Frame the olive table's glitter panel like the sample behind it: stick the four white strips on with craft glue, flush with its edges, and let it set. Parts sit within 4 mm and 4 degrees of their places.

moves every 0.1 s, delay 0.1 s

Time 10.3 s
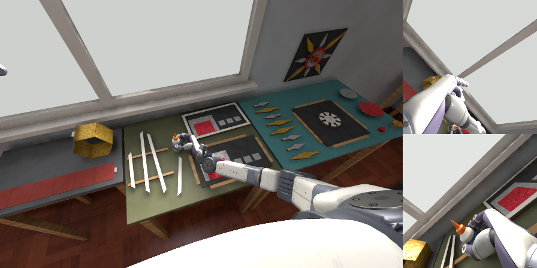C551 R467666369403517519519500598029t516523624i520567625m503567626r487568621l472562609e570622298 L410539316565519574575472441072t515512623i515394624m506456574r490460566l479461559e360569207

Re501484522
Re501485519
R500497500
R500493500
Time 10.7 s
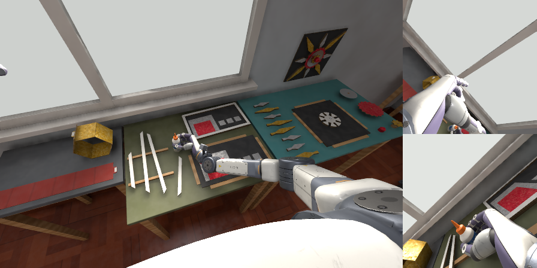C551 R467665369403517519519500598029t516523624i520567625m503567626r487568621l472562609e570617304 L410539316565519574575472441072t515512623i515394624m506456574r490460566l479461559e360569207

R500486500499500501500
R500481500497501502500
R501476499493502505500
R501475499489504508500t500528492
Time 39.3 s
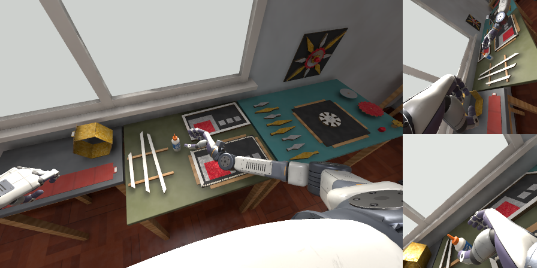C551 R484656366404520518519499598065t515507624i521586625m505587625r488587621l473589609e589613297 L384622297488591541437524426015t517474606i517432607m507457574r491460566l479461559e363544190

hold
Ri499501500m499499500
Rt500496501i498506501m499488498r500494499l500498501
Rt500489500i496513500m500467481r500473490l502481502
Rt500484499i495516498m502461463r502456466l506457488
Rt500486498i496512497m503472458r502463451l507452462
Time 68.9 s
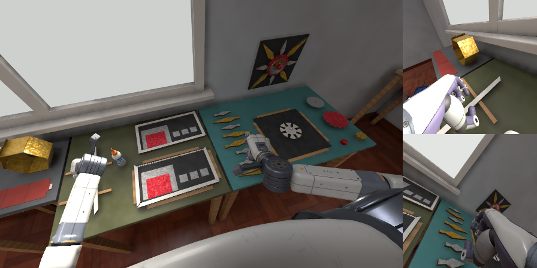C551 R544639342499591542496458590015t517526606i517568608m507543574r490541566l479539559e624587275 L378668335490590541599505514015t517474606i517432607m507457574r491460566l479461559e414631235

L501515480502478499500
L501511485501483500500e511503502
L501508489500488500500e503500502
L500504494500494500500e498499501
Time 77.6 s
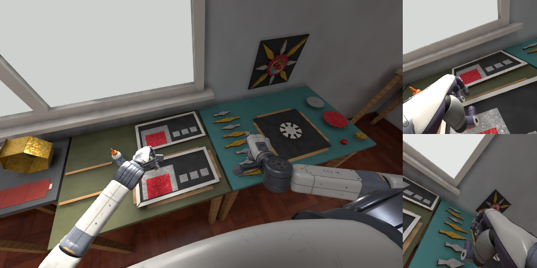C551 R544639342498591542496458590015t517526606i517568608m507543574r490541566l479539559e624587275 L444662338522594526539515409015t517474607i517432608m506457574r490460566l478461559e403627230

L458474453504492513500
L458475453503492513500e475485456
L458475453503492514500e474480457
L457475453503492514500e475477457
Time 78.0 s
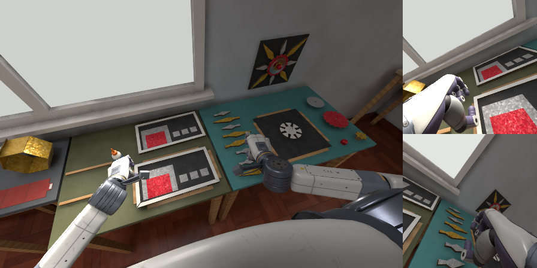C551 R544639342498591542496457590015t517526606i517568608m507543574r490541566l479539559e624587275 L427652320503595532545527415015t517474607i517432608m506457574r490460566l478461559e393622212

L459476454503492513500e477474457
L462478458503492512500e478472461
L467481464503493511500
L474486473502495509500
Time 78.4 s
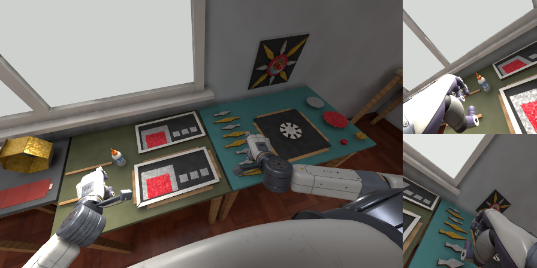C551 R544640342498591543496457590015t517526606i517568608m507543574r490541566l479539559e624587275 L412643304485592536548538421015t517474607i517432608m506457574r490460566l478461559e385612197

L482490481501497506500
L489494489500498504500
L495498495500499502500
hold
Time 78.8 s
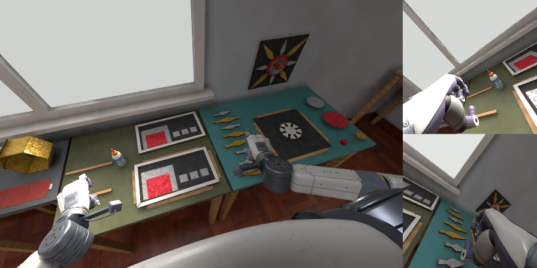C551 R544640342499591542496458590015t517526606i517568608m507543574r490541566l479539559e624587275 L406640299478591536548542423015t517474607i517432608m506457574r490460566l478461559e382606192

hold
hold
hold
hold
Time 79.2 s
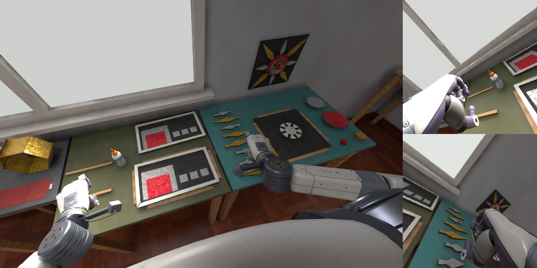C551 R544640342499591542496458590015t517526606i517568608m507543574r490541566l479539559e624587275 L406640299478591536548542423015t517474607i517432608m506457574r490460566l478461559e382607192

hold
hold
hold
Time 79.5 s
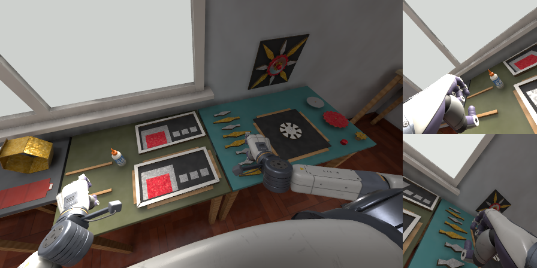C551 R544640342499591542496458590015t517526606i517568608m507543574r490541566l479539559e624587275 L406640299478591536548542423015t517474607i517432608m506457574r490460566l478461559e382607192

hold
hold
hold
hold
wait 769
done
